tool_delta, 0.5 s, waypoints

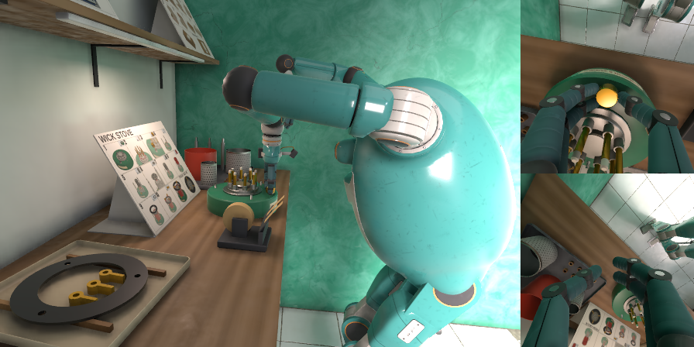R 95 130 1350, 1 100 0, 64 0 -77, 15, tips 0 -16 145, 12 16 146, -12 15 147. L 44 306 1049, 1 99 11, 0 11 -99, 24, tips 0 22 145, 12 -19 147, -12 -18 147. Base. Camera 386, 1 24 97, 100 -4 0

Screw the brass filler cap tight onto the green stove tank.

R500499500500500500501t500499500i500500500m500500500 L501500501500499489508t500503499i500495500m500494500 B500500500
